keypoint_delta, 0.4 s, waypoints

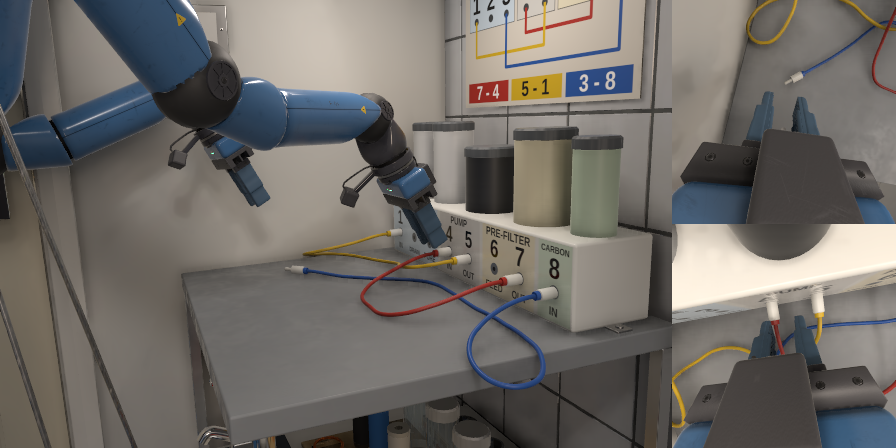R 150 199 924, 45 88 15, 33 0 -94, 26. L -147 134 1016, 45 88 15, 45 -8 -89, 26. Camera 277, -1 18 98, 100 4 0

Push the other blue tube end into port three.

R455472416501499502501499502 L564510503507493540470510502
